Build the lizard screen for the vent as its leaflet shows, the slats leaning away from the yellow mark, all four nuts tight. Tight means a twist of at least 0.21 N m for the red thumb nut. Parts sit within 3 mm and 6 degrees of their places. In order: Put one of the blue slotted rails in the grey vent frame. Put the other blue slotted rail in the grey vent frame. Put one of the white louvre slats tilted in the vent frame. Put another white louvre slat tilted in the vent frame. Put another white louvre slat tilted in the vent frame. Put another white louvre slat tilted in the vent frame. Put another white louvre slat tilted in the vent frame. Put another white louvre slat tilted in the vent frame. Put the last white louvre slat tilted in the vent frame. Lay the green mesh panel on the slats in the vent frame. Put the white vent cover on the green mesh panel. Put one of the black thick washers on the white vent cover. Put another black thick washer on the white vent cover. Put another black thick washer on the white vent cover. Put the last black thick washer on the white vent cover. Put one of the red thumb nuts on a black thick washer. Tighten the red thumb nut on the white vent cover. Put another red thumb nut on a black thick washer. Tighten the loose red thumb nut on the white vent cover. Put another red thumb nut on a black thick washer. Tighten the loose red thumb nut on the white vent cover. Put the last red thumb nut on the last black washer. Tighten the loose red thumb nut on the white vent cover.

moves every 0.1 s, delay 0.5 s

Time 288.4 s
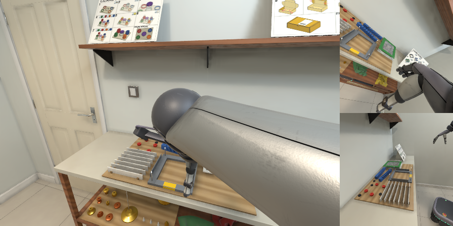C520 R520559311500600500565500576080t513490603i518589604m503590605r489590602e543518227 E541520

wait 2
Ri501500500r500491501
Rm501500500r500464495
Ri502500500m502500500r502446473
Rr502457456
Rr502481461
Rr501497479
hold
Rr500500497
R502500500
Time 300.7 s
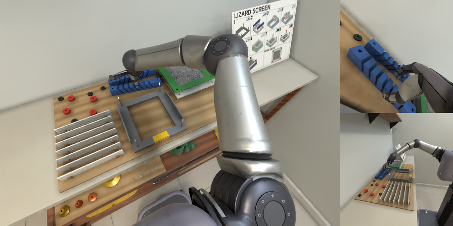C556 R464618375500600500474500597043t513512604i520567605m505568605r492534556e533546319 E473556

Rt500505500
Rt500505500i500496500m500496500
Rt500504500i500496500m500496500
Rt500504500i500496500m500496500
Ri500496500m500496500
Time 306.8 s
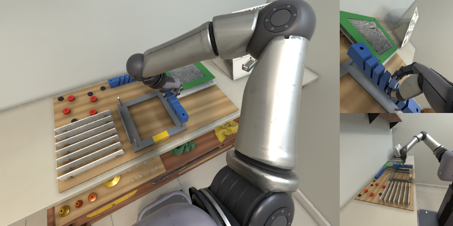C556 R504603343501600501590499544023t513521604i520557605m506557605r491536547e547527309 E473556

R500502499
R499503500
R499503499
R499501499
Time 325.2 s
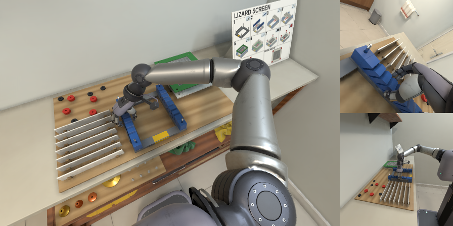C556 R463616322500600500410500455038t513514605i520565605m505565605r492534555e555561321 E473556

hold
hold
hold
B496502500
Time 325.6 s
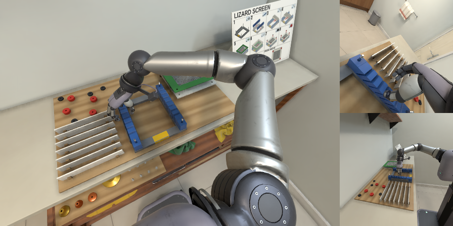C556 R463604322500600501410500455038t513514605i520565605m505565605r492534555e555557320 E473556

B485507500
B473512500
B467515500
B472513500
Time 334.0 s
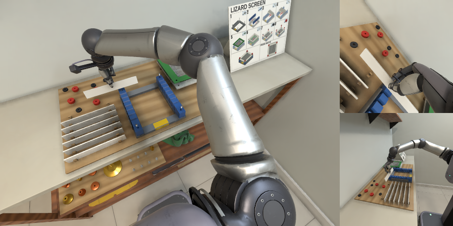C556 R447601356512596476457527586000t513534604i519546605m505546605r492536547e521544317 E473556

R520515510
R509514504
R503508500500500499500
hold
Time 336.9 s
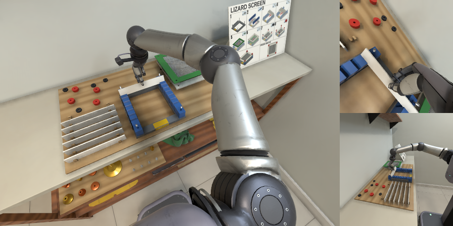C556 R473611368520589460456545578000t513534604i519546605m505546605r492536547e533553321 E473556

hold
hold
R500499498
hold
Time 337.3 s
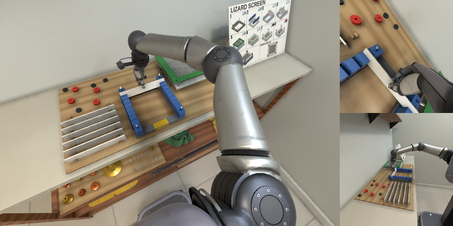C556 R473615366520589460456545578000t513534604i519546605m505546605r492536547e535553321 E473556

Rt501509497i499495498m500494497
R500498497t500503499i500498499m500498499
R501498496t500499500i500501500m500501500
Rt500498500i500502500m500502500
Rt500497500i500503500m500503500
R500498498t500495500i500503500m500504500
Rt500495500i500504500m500504500r500499504
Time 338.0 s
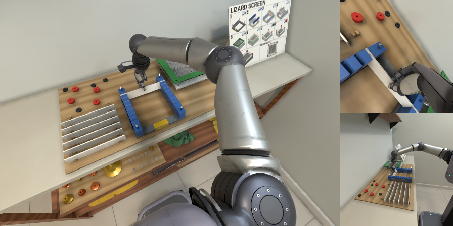C556 R474616365520589460456545578000t513534604i519546605m505546605r492536547e536553321 E473556

Rt500496500r500498505
Rt500497500m500501500r500498506
Rt500496500i500502500m500502500r500499505
R499497500
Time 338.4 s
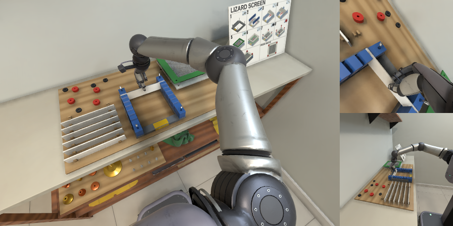C556 R474616364520589460456545578004t513532604i519550605m505549605r492536547e537553321 E473556

R498493501r500500502
R496483501501500501500
R493473500
R487463495503500501500
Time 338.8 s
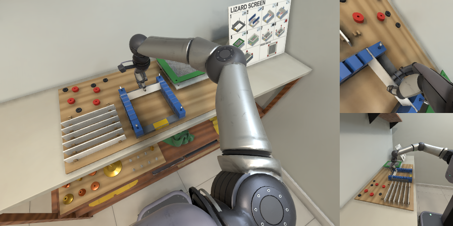C556 R474616364520589460456545578013t513527604i519553605m505553605r492534552e537553321 E473556

R480460489504501502500
R469467480507501503500e492482494
R459479473509501504500e488485494
R452489468511501505500e483488495
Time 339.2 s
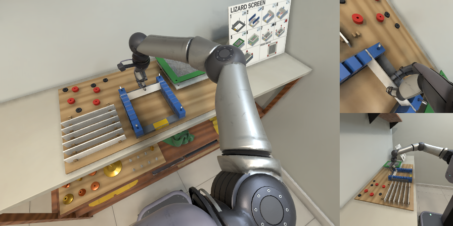C556 R474613365520589460456545578018t513524604i520555605m505554605r492534555e536551321 E473556

R449496466512501505500
R448498465512501506500
R448499465512501506500
R448499465512501506500e468490489
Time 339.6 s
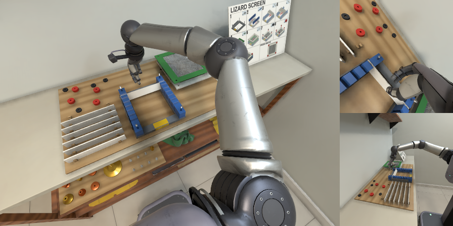C556 R469603363518591463456541580018t513524604i520555605m505554605r492534555e534547320 E473556

R448498465512501506500e465492488
R448499465511501506500
R449500466511501506500
R454508469510501505500
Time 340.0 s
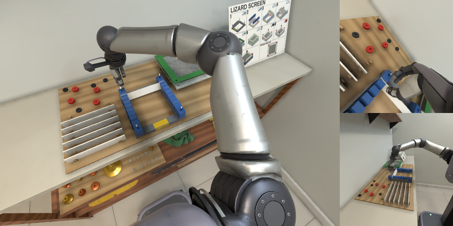C556 R453601353513596475455528585018t513524604i520555605m505554605r492534555e528543318 E473556

R460516473509500504500
R471526480507500503500e472510491
R481531486505500503500e479514496
R489530492
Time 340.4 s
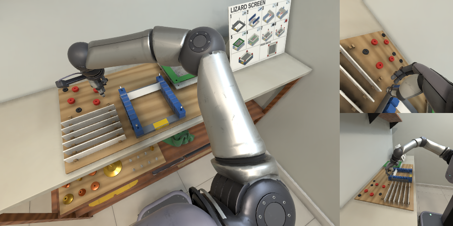C556 R437601343506599487455514588018t513524604i520555605m505554605r492534555e518539314 E473556

R494524495
R497515497
hold
hold
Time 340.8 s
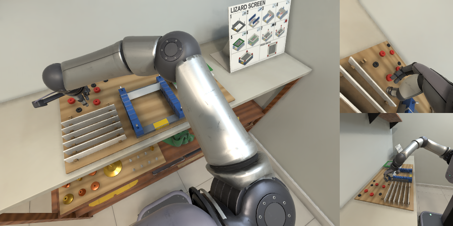C556 R422606335502600498455503589018t513524604i520555605m505554605r492534555e505541309 E473556

hold
hold
hold
hold
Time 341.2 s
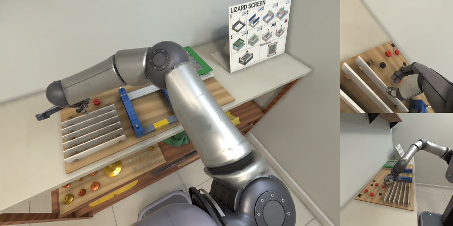C556 R420613333500600499455501589018t513524604i520555605m505554605r492534555e502544309 E473556

hold
R501499500
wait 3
R500500499
hold
hold
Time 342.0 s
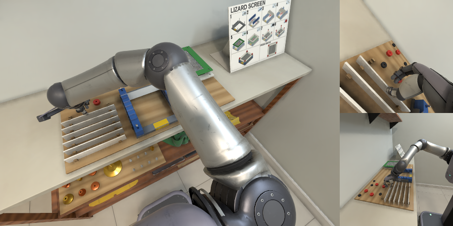C556 R420614333500600499455500589018t513524604i520555605m505554605r492534555e502544309 E473556

R500507499
R500514498
R500518498
R500518499
R500513499
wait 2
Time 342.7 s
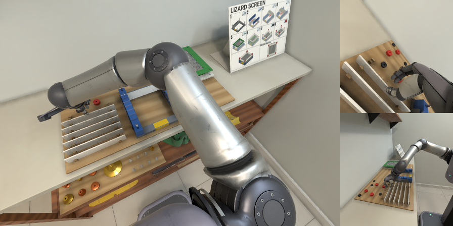C556 R420615333500600499455500589018t513524604i520555605m505554605r492534555e502544309 E473556

hold
hold
Rt500504500i500495500m500495500
hold
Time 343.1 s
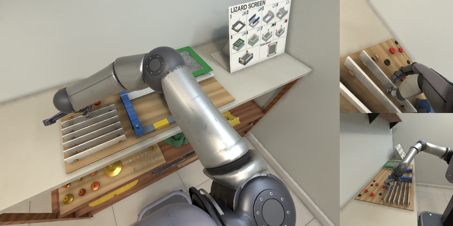C556 R420620333500600499455501589018t513524604i520555605m505554605r492534555e501546309 E473556

Rt500504500i500495500m500494500
Rt500504500i500495500m500494500
Rt500504500i500495500m500494500
Ri500494500m500494500
Rt500504500i500494499
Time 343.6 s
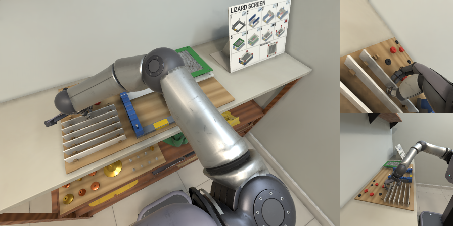C556 R420621333500600499455500589016t513525604i520554605m505554606r492534555e501547309 E473556

Rt500502499i500498499m500498498
Rt501508497i499498498m499496497r500500499
Rt501513495i499496498m499494496r500500497
R500498499t501514495i499495498
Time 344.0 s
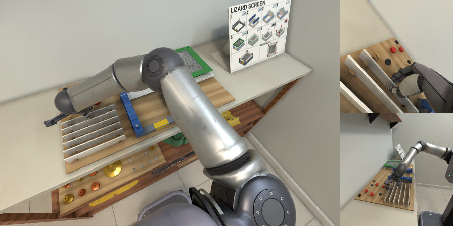C556 R420621333500600499455500589004t513530604i520547606m505546606r492534555e501547309 E473556

R500495499i499494498m500493497
R500486499r500500498
R500474499m499492496r500500498e506490499
R502462500r500500498e509485499
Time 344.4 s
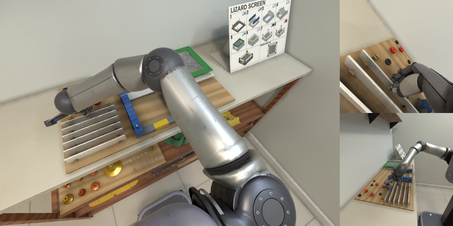C556 R420621333500600499455500589001t513531604i520544605m505544605r492534555e501547309 E473556

R504453501e513481499
R512453506498500498500m500493496r500500498e518482502
R524462513494500497500
R536475521491500495500
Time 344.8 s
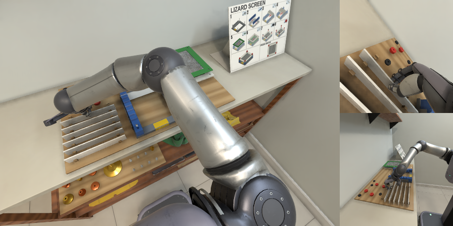C556 R420619333500600500455500589000t513532604i520544605m506544606r492534551e501545309 E473556

R545487526489500495500r500501499
R548494529488500494500
R550498529488500494500e537507516
R550500529488500494500e535510515
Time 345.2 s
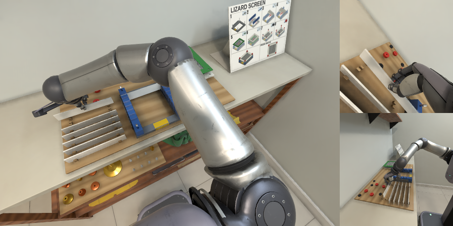C556 R422605334501600499455502589000t513532604i520544605m505544605r492534549e507540309 E473556

R550500529488500494500r500501499e533511513
R550500529488500494500e530510510
R550500529488500494500e526511509
R550500529488500494500e523510507
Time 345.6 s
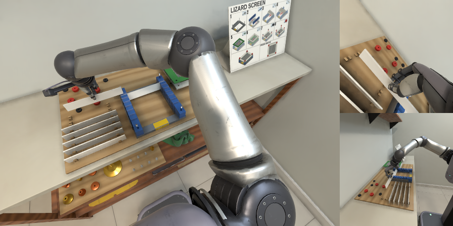C556 R434601341505599489456512589000t513532604i520544605m505544605r492534548e515539313 E473556

R550499529488500494500e520511506
R547502527489500494500e515512506
R542508524490500494500
R532512518492500495500
